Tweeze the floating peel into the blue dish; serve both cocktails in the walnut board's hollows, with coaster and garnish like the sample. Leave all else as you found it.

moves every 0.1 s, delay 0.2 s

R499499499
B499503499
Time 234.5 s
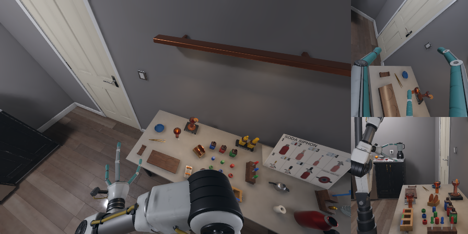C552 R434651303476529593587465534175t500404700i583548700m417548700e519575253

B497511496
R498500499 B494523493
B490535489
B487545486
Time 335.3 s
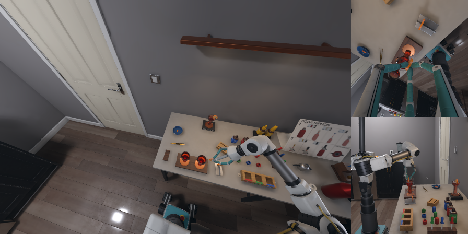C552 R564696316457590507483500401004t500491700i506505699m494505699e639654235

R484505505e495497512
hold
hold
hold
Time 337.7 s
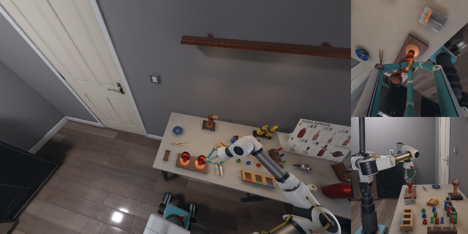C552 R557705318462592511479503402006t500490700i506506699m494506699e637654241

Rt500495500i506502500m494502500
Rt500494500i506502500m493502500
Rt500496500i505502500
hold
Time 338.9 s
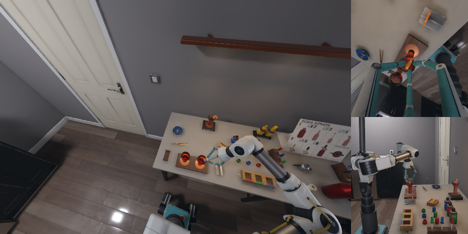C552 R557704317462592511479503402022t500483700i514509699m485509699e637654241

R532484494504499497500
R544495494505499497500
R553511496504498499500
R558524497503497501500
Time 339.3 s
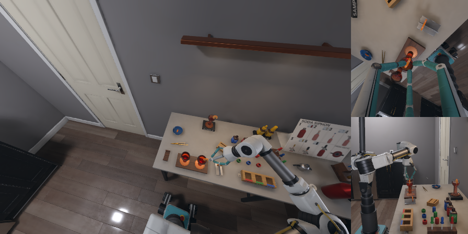C552 R565697316464592513479506402022t500483700i514509699m485509699e639652237

R558536498501496505500e506517463
R556543500500495508500e504518469
R548549501498494512500e502519481
R540551502496494515500
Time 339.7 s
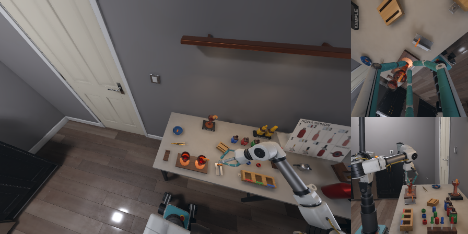C552 R580703315462592515482508402022t500483700i514509699m485509699e641656225

R527545502496495514500
R516534502497497511500
R506520500498498506500
R501509500499499503500
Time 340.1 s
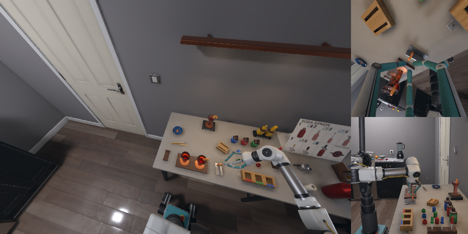C552 R594720316447584508488502401022t500483700i514509699m485509699e641662221

hold
hold
R498499499
hold
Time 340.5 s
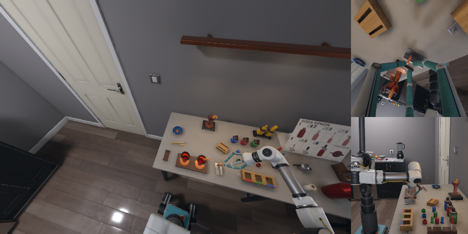C552 R595724316443582506489500401022t500483700i514509699m485509699e641665222

hold
R496502500
R493506500
R488513500
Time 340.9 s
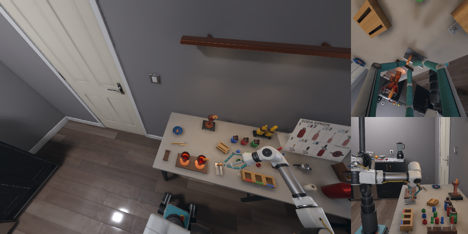C552 R595724316443582506489500401022t500483700i514509699m485509699e641665222

R484518501
R484519500
R486516501
R490511500
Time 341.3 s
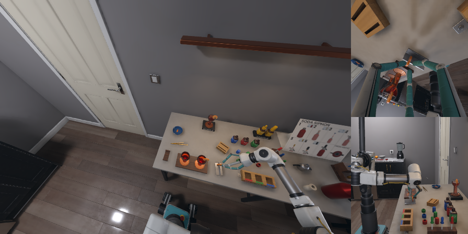C552 R591728316443582506489500401022t500483700i514509699m485509699e641666223

R493507500
hold
hold
hold
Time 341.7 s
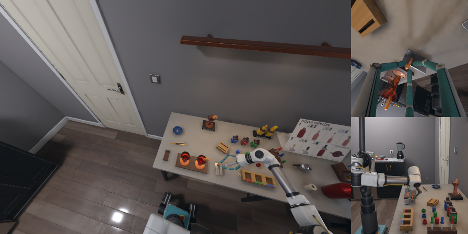C552 R588732316443582506489500401022t500483700i514509699m485509699e640667223

Rt500503500i499499501m502498500
Rt500505500i497498501m504497500
Rt500505500i497497500
Rt500505500i495497500m504498500
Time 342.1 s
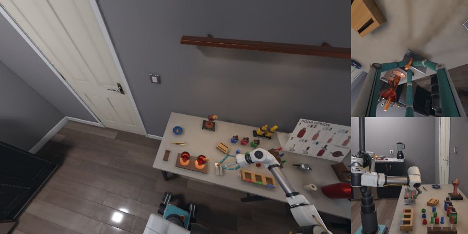C552 R588733316443582506489500401020t500484700i514509700m486508699e640668223

Rt500505500i495497500m504498500
Rt500505500m504498500
Rt500500499i495497500m500499500
Ri494496499
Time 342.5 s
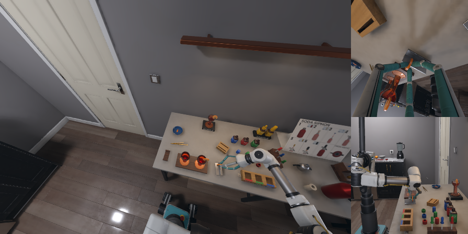C552 R588733316443582506489500401010t500490700i510506700m490506700e640668223

hold
Rt500505499i497497498m504498499
Rt500510497i494495496m509495496
Rt500509498i494495497m509495497
